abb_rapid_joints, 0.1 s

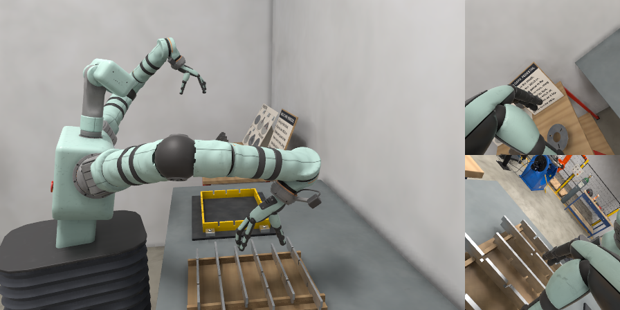R joints 113 89 -115 77 -117 148 -45, 408 -495 109, 0 0 -100, -98 20 0, 81, tips 13 -10 103, 18 89 104, 3 89 105. L joints 123 86 -62 96 139 -123 82, 476 296 392, 0 0 -100, -100 0 0, 81, tips 13 10 103, 18 -89 104, 3 -90 105. Torso joints 195. Base. Camera 76 -1152 529, 36 90 -27, 93 -37 -2
T_ROB_R: MoveAbsJ [113.1,89.5,-115.2,77.2,-117.0,148.1,-45.0], vmax, fine, tool0;
T_ROB_R: g_MoveTo 80.6;
T_ROB_R: Set_thumb [12.7,-10.3,103.3];
T_ROB_R: Set_index [17.8,88.9,104.3];
T_ROB_R: Set_middle [3.5,89.4,105.3];
T_ROB_L: MoveAbsJ [123.4,86.4,-61.9,95.8,138.7,-122.6,82.2], vmax, fine, tool0;
T_ROB_L: g_MoveTo 80.6;
T_ROB_L: Set_thumb [12.7,10.3,103.3];
T_ROB_L: Set_index [17.8,-89.0,104.3];
T_ROB_L: Set_middle [3.5,-89.5,105.2];
Set_torso [195.1];
Set_base [0.0,0.0,0.0];

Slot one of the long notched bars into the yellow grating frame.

T_ROB_R: MoveAbsJ [111.6,89.5,-114.1,77.5,-116.0,146.6,-43.7], vmax, fine, tool0;
T_ROB_R: g_MoveTo 67.1;
T_ROB_R: Set_thumb [12.7,0.5,104.4];
T_ROB_R: Set_index [17.8,77.5,105.4];
T_ROB_R: Set_middle [3.5,78.1,105.3];
Set_base [0.0,0.1,0.0];
